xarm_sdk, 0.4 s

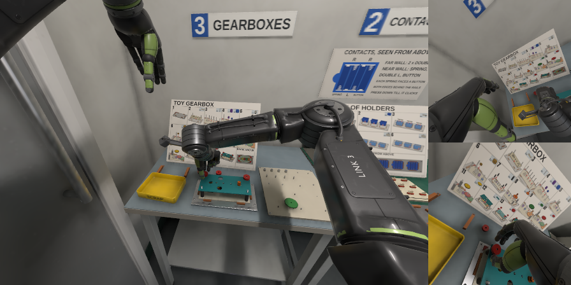R 525 -198 62, -1 -1 -100, 78 -63 0, 31, tips 15 24 124, 24 70 125, 6 69 125, -10 41 66, -22 39 60. L 516 -80 388, -1 0 -100, -94 34 1, 96, tips 15 12 123, 21 -106 124, 4 -106 125, -13 -107 122, -28 -104 102. Base. Camera 104 -40 446, 79 -37 -50, -42 -91 0
right.set_servo_cartesian([525.4, -198.1, 62.3, 179.9, 1.0, 51.1])
right.set_gripper_position(272)
right.move_thumb(15.2, 23.8, 124.3)
right.move_index(24.0, 69.5, 125.1)
right.move_middle(6.4, 69.4, 125.0)
right.move_ring(-9.7, 40.5, 65.9)
right.move_little(-21.6, 39.4, 59.5)
left.set_servo_cartesian([515.6, -79.9, 387.8, 179.6, 0.1, -109.6])
left.set_gripper_position(850)
left.move_thumb(15.1, 12.0, 123.1)
left.move_index(21.1, -105.6, 124.2)
left.move_middle(4.0, -106.2, 125.3)
left.move_ring(-12.5, -106.9, 121.5)
left.move_little(-28.1, -104.4, 102.2)
base.move(0.0, 0.0, 0.0)

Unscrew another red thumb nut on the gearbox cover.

right.set_servo_cartesian([525.3, -198.1, 62.2, 178.8, 1.0, 0.0])
right.set_gripper_position(271)
right.move_thumb(15.4, 23.9, 124.3)
right.move_index(24.2, 69.9, 125.2)
right.move_middle(6.4, 69.5, 124.9)
right.move_ring(-9.7, 40.6, 65.4)
right.move_little(-21.2, 39.3, 58.9)
left.set_servo_cartesian([515.9, -79.8, 387.5, 179.6, 0.0, -109.6])
base.move(-0.1, 0.0, 0.0)
